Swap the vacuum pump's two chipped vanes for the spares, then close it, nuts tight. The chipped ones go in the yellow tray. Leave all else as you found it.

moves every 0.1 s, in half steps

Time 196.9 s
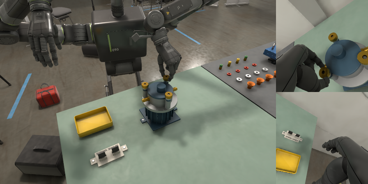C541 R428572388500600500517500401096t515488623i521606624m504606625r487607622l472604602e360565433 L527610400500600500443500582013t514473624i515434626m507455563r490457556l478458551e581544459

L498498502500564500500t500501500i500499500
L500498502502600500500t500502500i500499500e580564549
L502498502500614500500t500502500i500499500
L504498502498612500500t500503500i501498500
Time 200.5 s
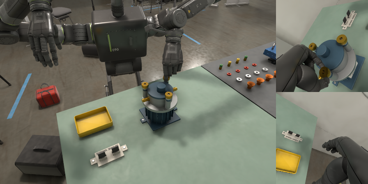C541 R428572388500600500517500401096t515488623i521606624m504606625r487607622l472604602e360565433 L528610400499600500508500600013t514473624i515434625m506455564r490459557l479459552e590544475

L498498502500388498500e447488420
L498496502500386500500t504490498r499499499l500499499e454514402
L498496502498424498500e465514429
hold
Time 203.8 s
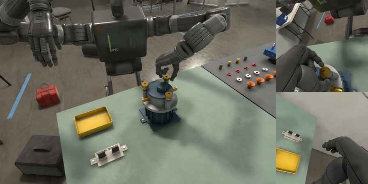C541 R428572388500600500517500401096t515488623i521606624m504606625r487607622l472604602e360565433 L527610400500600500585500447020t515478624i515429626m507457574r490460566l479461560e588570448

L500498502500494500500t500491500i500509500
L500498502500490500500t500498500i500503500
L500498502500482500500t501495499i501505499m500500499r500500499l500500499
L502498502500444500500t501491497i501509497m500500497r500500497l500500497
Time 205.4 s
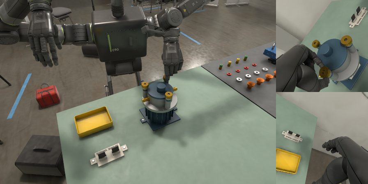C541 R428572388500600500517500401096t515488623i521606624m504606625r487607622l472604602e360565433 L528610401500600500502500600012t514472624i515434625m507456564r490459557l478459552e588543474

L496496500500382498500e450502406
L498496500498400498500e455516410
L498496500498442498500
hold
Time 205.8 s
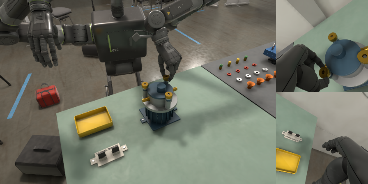C541 R428572388500600500517500401096t515488623i521606624m504606625r487607622l472604602e360565433 L528610400500600500442500582013t513473624i515434625m507456563r490458556l478458551e581544460

L498496502
hold
Lt504492498i501508498r500499500
L498496500500508500500t501497500i500503500
L498496500500522500500t500501500i500499500r500501500
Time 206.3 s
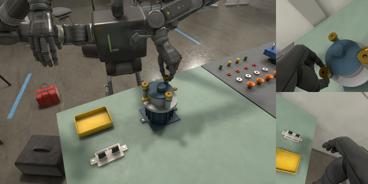C541 R428572388500600500517500401096t515488623i521606624m504606625r487607622l472604602e360565433 L527610401500600500443500582013t513473624i515434625m507456563r490457556l478458551e581544460

L498496500500562500500t500501500i500499500r500501500e553538528
L500498502500598500500t500502500i500498500
L504498504500616500500t500502500i500498500
L504498502498612500500t500503500e568574549
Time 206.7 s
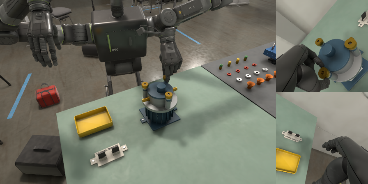C541 R428572388500600500517500401096t515488623i521606624m504606625r487607622l472604602e360565433 L527610400500600501495499600017t513475624i515431625m507456563r490458556l478458551e593554467

L502498502498606502500m500501503r500501502l500501501
L500498500500602502500t501502500i500499500m500501506r500502503l500502504
L500498500500600500500i500499500m500500506r500501506l500501503e522552499
L500498500500598500500i500499500m500500506r500500504l501501506
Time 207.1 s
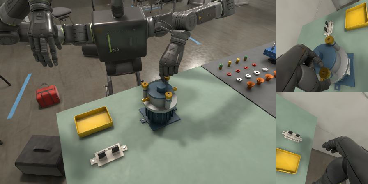C541 R428572388500600500517500401096t515488623i521606624m504606625r487607622l472604602e360565433 L527609400501600500561499579019t514478624i515430625m507457568r490460560l478460554e600565471

L502498502500598502500t501500500i500499500m499500506r500501503l501501504
L500496502500602502500m500500502r500500502l501501504
L500498502500612500500m500500502r500500502e477530433
Re500500500 L498500502500622500500m500500502r500500502e457506420
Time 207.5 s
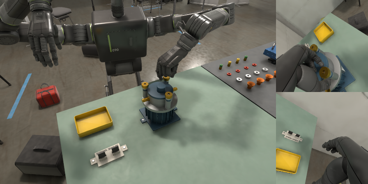C541 R428572388500600500517500401096t515488623i521606624m504606625r487607622l472604602e360565433 L528609400501600500598499522020t515478624i515429625m507457572r490460564l479461559e599571462

L498500502500628500500r500500502e439486414
L498498502500620500500
L500498502500576500500r500499501
L500500502500534500500
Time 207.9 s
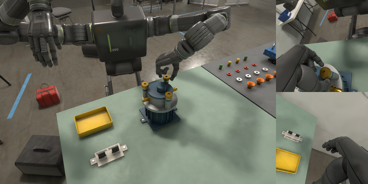C541 R428572388500600500517500401096t515488623i521606624m504606625r487607622l472604602e360565433 L527610400499600500586500449020t515478624i515428625m506457574r490460566l479461560e588570448

hold
hold
L502498502
R500498502
Lt500497500i500503500
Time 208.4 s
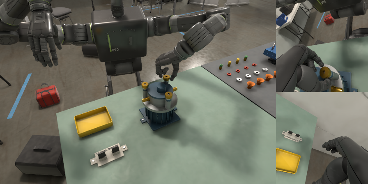C541 R428572388500600500517500401096t515488623i521606624m504606625r487607622l472604602e360565433 L527609400500600500585500447020t515478624i515428625m506457574r490460566l479461560e587570448

L502498502500496500500t500491500i500509500
L502498502500494500500t500496500i500505500
L502498504500490500500t501495499i501505499m500500499r500500499l500500499
L500498504500478500500t501492497i501508497m500500497r500500497l500500497
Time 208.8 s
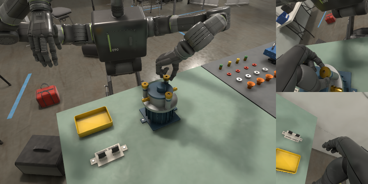C541 R428572388500600500517500401096t515488623i521606624m504606625r487607622l472604602e360565433 L527609400500600500587500450014t515474624i515433626m506457574r490460566l479461560e588570448

L500498502500438500500t501489497i501510497l501500497
L502498502500398500500m500500497r500500497
L502496504498378500500t502489498i501509498m500500497r500500497l501499497
L502496504498374500500m500500497
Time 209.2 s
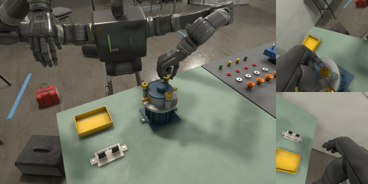C541 R428572388500600500517500401096t515488623i521606624m504606625r487607622l472604602e360565433 L527610400501600500600499506012t514472624i515434625m506457570r490460562l479461556e596567461

L500496502498384500500m500500497r500500497l500500498e525470575
L498496502498394502500t503490498m500500497r500499497l500500498
L498496502498404502500e492444546
L498496502500406500500m500500497r500499498l500499498
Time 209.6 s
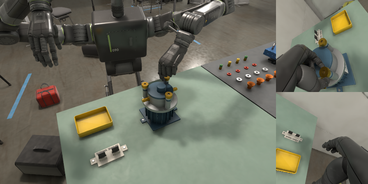C541 R428572388500600500517500401096t515488623i521606624m504606625r487607622l472604602e360565433 L528609400500600500570500572012t514473624i515434625m507457566r490459558l479460553e599560473

L498496502500408500500
L498498502500408498500t504489497m500499498r500499498e454426504
L498498502498406498500
L498498502500404498500m500499499r499499499l500499499e443448466
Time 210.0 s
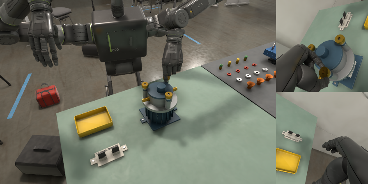C541 R428572388500600500517500401096t515488623i521606624m504606625r487607622l472604602e360565433 L528610400499600501514500599012t514472624i515434625m507456564r490458557l479460552e590545475

L498496502500394498500e451478434
L498498500500382498500e450508400
L498496500498406498500e457514414
L498496500498452498500
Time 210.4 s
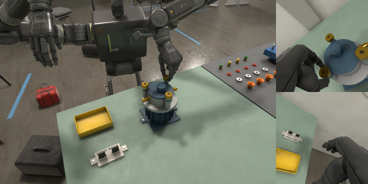C541 R428572388500600500517500401096t515488623i521606624m504606625r487607622l472604602e360565433 L527610401499600500447500585012t514472624i515434625m507455563r490458556l478459551e582544461

hold
hold
hold
L498496500502508498500t503493499i501507499
